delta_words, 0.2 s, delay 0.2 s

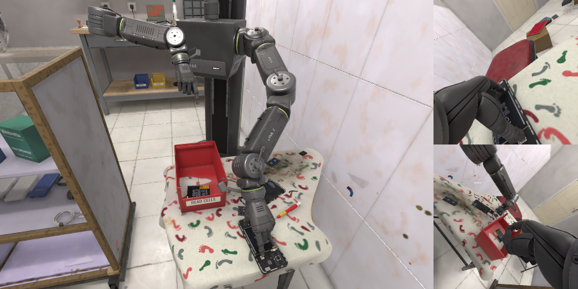R -98 300 759, -3 100 2, 38 3 -92, 0, tips 28 65 80, 24 92 102, 4 34 54, -8 31 49, -18 32 46. L 104 546 347, -1 100 -2, -34 1 94, 55, tips 13 6 103, 12 -87 104, 5 -37 63, -8 -34 55, -18 -33 50. Camera 1127, 0 56 83, 100 0 0

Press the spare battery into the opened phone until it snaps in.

R right 0 tipaway 0t500500500i500500500m500500500r500500500l500500500 L right 14 up 23 away 5 tipnear 5 cw 5 tipright 2 open 3t500502500i500500500m500501500r500500500l500500499
